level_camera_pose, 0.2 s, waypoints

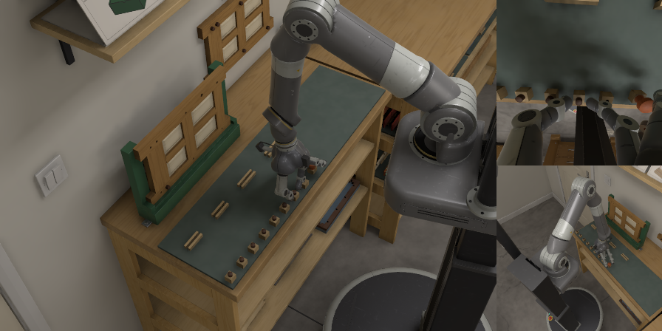R 64 1457 1199, 12 99 -8, 55 0 83, 24, tips 0 -25 176, 30 125 157, 0 22 178, -30 122 159. Base. Camera 1505, -4 75 66, 100 5 0
R516864550512599492555500583024t500500500i500500500m500500500r500500500 B500500500

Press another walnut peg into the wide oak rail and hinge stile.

R516865550511599492555501583024r500503497
